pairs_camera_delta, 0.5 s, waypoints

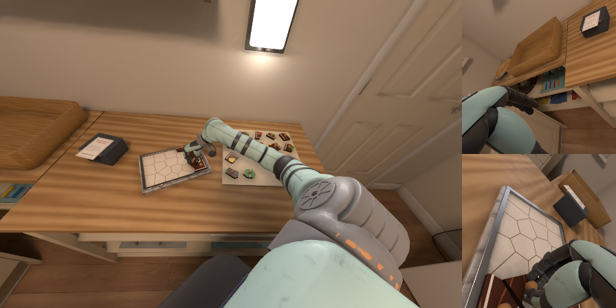R -169 27 685, -9 68 73, -99 -11 -2, 7, tips 12 29 104, 20 49 105, 5 49 105. L -542 249 79, -9 67 73, 67 59 -46, 81, tips 13 10 103, 18 -89 104, 3 -90 105. Base. Head -42 42. Camera 578, 9 -67 -73

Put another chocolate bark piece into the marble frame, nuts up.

R: position x=+4 y=+1 z=+5 rotation rx=+0.1 ry=+0.0 rz=+0.0 grip=-7 thumb thumb_x=+0 thumb_y=+9 thumb_z=-3 index index_x=-1 index_y=-4 index_z=-1 middle middle_x=+1 middle_y=-4 middle_z=-2 | L: position x=+0 y=+0 z=+0 rotation rx=+0.0 ry=-0.1 rz=+0.0 | base forward=+0 left=+0 turn_left=+0.1 | head pan=+0.1 tilt=+0.0
